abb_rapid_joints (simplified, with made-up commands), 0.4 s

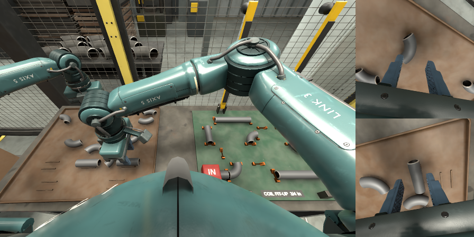R joints 95 -15 -102 89 -85 77 11, 300 161 73, 0 0 -100, -100 -3 0, 41. L joints 86 57 -92 89 -91 85 -131, 497 338 74, -1 -1 -100, 30 -95 1, 41. Torso joints 338. Base. Head 0 49. Camera 107 1 473, 66 0 -75, 0 -100 0
T_ROB_R: MoveAbsJ [95.3,-15.0,-101.7,88.7,-84.7,77.2,11.1], v10, fine, tool0;
T_ROB_R: g_MoveTo 41.4;
T_ROB_L: MoveAbsJ [86.5,57.2,-92.3,88.8,-91.1,84.9,-130.7], v10, fine, tool0;
T_ROB_L: g_MoveTo 41.1;
Set_torso [337.8];
Set_base [0.0,0.0,0.0];
Set_head [0.1,49.0];

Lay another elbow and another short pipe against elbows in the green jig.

T_ROB_R: MoveAbsJ [94.8,-17.7,-101.6,85.5,-84.8,77.3,10.7], v40, fine, tool0;
T_ROB_L: MoveAbsJ [86.2,57.9,-92.2,87.2,-91.5,84.8,-132.8], v40, fine, tool0;
Set_base [0.1,0.0,0.0];
